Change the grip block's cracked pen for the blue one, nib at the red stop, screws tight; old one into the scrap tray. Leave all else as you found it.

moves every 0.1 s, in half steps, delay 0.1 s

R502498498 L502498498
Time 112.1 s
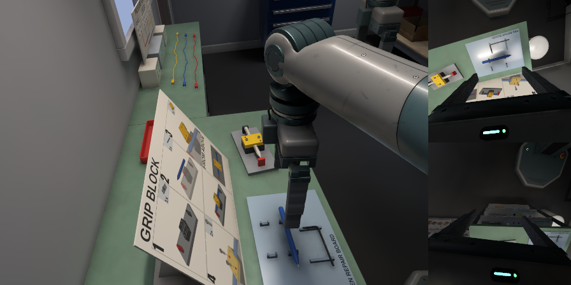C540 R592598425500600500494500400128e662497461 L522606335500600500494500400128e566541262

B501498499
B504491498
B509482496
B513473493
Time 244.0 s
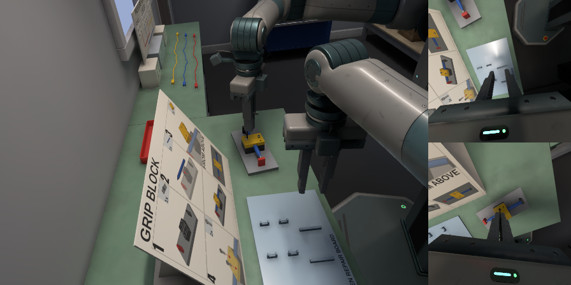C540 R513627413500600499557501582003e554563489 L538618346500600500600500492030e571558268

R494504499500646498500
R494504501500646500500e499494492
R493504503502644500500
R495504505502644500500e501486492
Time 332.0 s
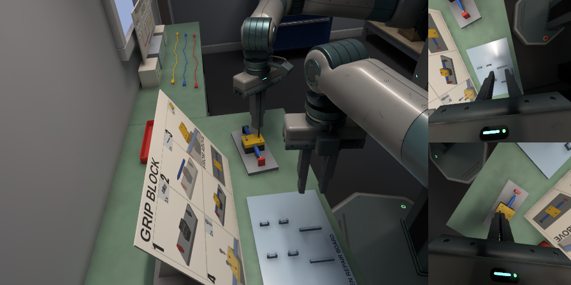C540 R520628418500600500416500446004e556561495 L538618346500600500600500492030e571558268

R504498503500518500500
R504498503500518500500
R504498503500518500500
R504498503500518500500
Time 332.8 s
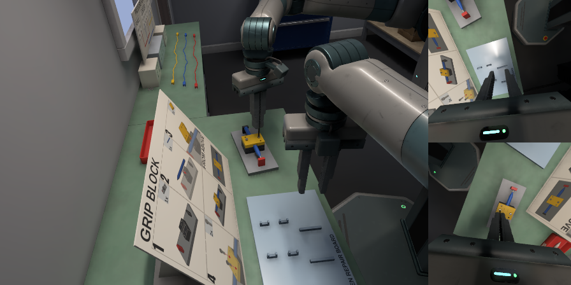C540 R520628418500600500407500463004e556561495 L538618346500600500600500492030e571558268

R504498501500518502500
R504498501500518502500
R504498503500518500500
R504498503500518500500e500496498
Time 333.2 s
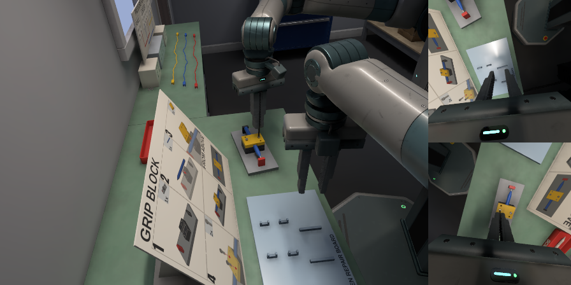C540 R520628418500600500404500472004e556560495 L538618346500600500600500492030e571558268

R504498503500518500500
R504498503500518500500
R502498502500496500500
hold
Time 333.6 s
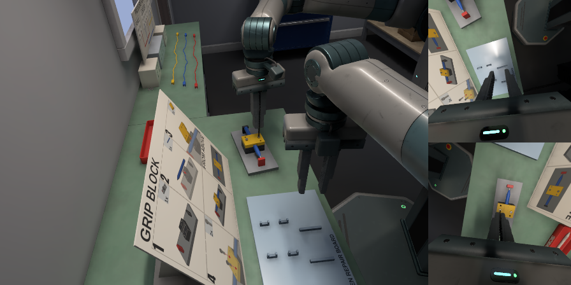C540 R520628418500600500402500480004e556560495 L538618346500600500600500492030e571558268

hold
hold
hold
R502498500500488500500
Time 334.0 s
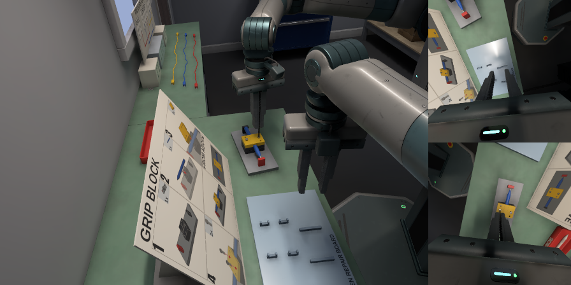C540 R520628418500600500403500475004e556560495 L538618346500600500600500492030e571558268

R502494500500478500500
R502476500500480500500
R504454499500486502500
R510434488491484503500
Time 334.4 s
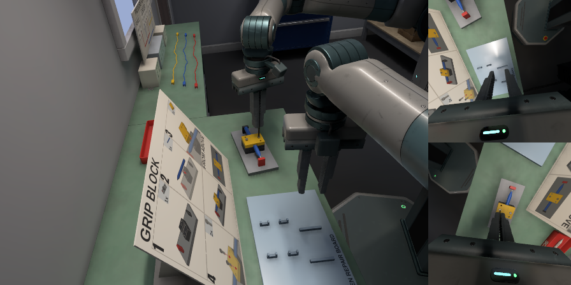C540 R520626418500600500406500466004e556560495 L538618346500600500600500492030e571558268

R519432473481472503500 L504496503502500500500
R530448454468456507500 L504492515512500500500
R536466441460442511500 L505488531527500498500
R544480432454432519500 L507482546541500497500
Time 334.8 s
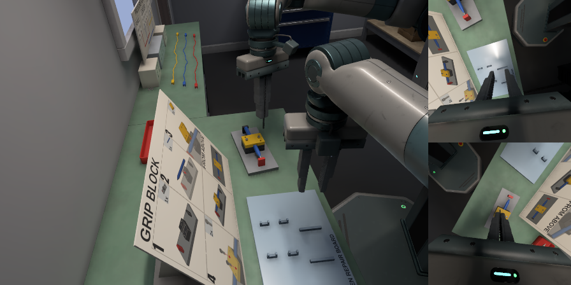C540 R523616412498599488414492449004e557557498 L538617347500600504600501492030e572559268

R544482428452430522500 L507478556550500494500
R547482427451432528500 L506474560554500495500
R546480429452434533500e509576542 L508472562556500495500
R546480429453436539500 L508470562558500495500
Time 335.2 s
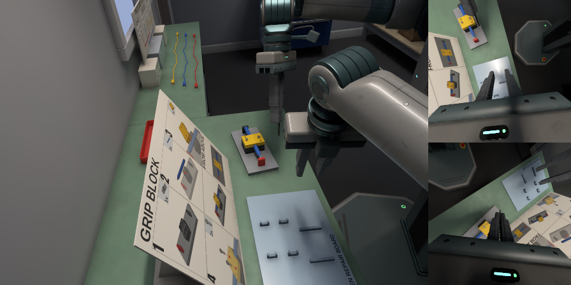C540 R531613399496591459445464425003e558567506 L539614357503594533600500492030e578563263

R544478432455440541500 L508468562558500495500
R540480440459450540500 L508476562554500495500
R532482453466462535500 L508486564547500496500
R521488471478476523500 L507512568533500497500
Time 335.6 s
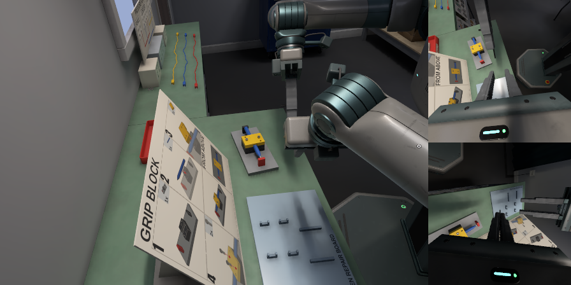C540 R538610388494576435484435426003e560580511 L540609367505579562600500491030e585568258

L507534566520500499500
L507542556
L508534540
L506518523
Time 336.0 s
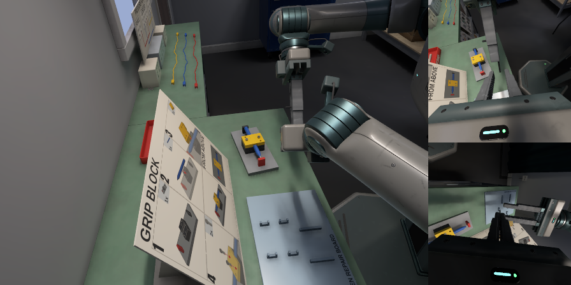C540 R539609385494571429494429430003e561586512 L540615378506571571600500491030e584570259

R504498501 L504506511
hold
L502498502500500500470
hold
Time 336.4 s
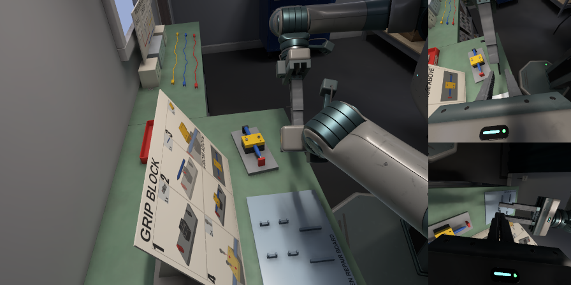C540 R539609385494571429494429430003e561586512 L541617380506570571600500491030e582570260

hold
L502498500
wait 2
R504498503500500500533
hold
R504498503
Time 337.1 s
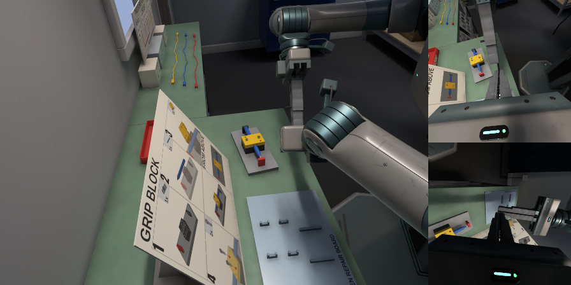C540 R539609385493571430494429430003e561586512 L541617380506570571600500491003e582571260

hold
R504488513
R505468531
R507448554502500500500
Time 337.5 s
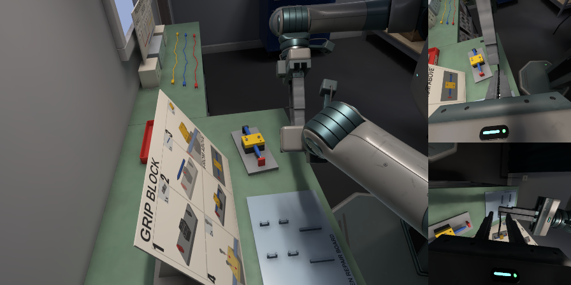C540 R540609385494571430494429430036e561586512 L541617380506570571600500491003e582571260

R508436570508500499500
R509440579516500499500
R511456579529500497500
R509472577541500495500 L503502484494498501500
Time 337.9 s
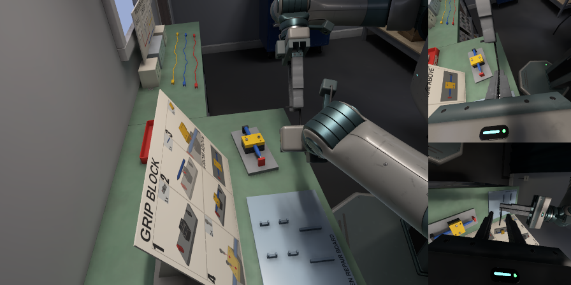C540 R540600396493574433494432427036e563578519 L541617380506570571600500491003e582571260

R510482573550498494500 L505510458484498501500
R510486573554498495534 L507518424470496499500
R510486575556500495500e500398464 L509524396460494499500
R509486577558500495500 L510526380453494500500
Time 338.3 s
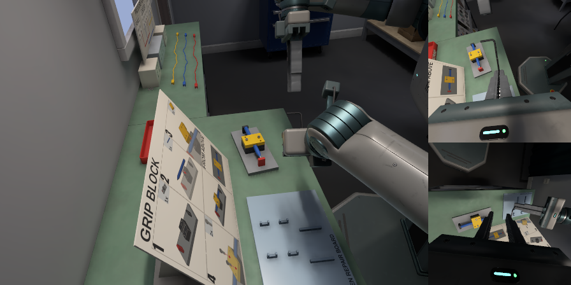C540 R541596409496589454492454412036e564562518 L541618374505576565600500492003e584571259

R509486577558500495500 L513528372449494500500
R510486571554500495500 L512528370449492500500
R508488560543500495500 L512528368447492501500
R505490543531500497500 L510526368449492502500
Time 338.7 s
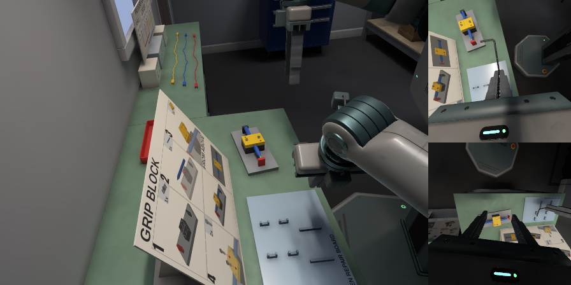C540 R543594422499599486492486401070e564547512 L543623352503591542600498497003e591572256

R504494525 L512526368449492502500
R504496511 L510532380453492502500
R503498505502500500500 L509546398459492503500
L508556428469496503500
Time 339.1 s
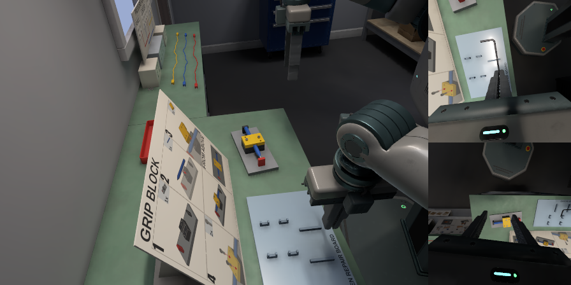C540 R543593427500600499491499400070e564542509 L544629329501599515600499503003e596573254

L505560458482498501500
R502498500 L503548480
hold
L502508498498500502500
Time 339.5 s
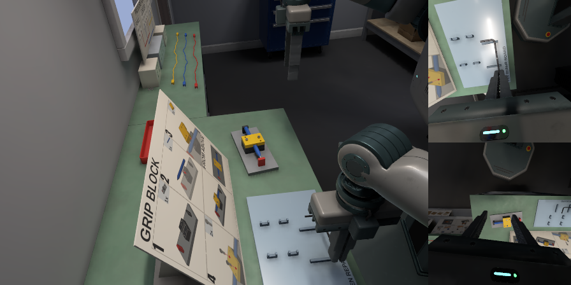C540 R543593428500600500491500400070e564542508 L545639319500600501600500505003e598575253

hold
hold
hold
hold
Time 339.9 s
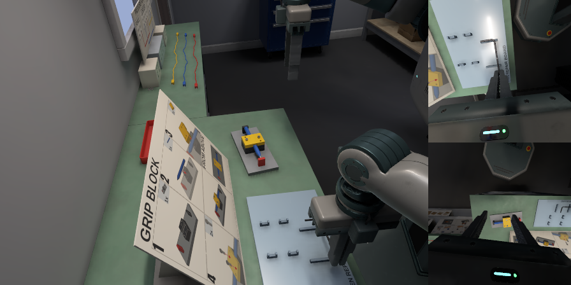C540 R543592427500600500491500400070e564542508 L545640319500600500600500505003e598575253

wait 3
L502518500
L502536500
L502542500
L502530500
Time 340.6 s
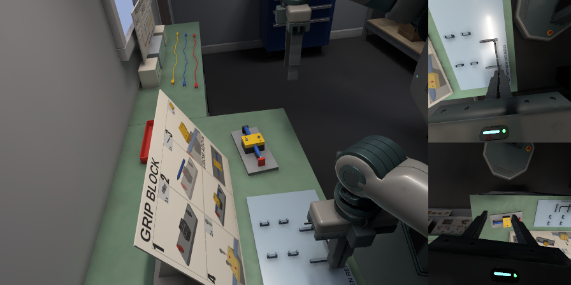C540 R543592427500600500491500400070e564542508 L545644319500600500600500505003e598576253

L500516500
hold
L502500502
L504498503500500500519
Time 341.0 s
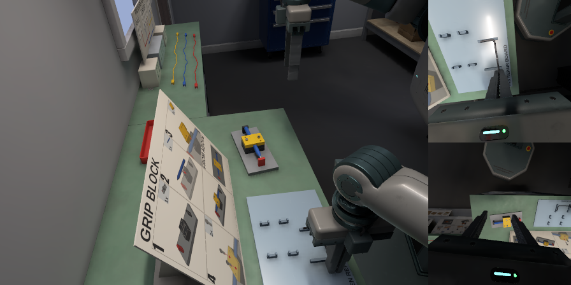C540 R543592427500600500491500400070e564542508 L545647319500600500600500505003e599576253

hold
L502498500
hold
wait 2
L502470502
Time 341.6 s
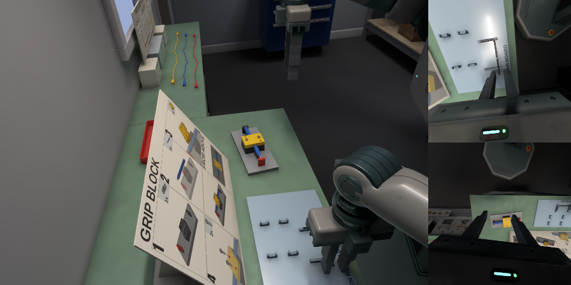C540 R543592427500600500491500400070e564542508 L545647319500600500600500505022e599576253

L506442503
L514412502
L528398503
L546394504
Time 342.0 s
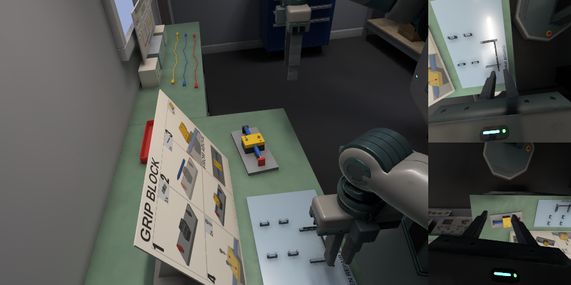C540 R543593427500600500491500400070e564542508 L546637319500600500600500505022e599575253

L558400504500500500540
L558416504500500500540
L550434502500500498539
L532460503
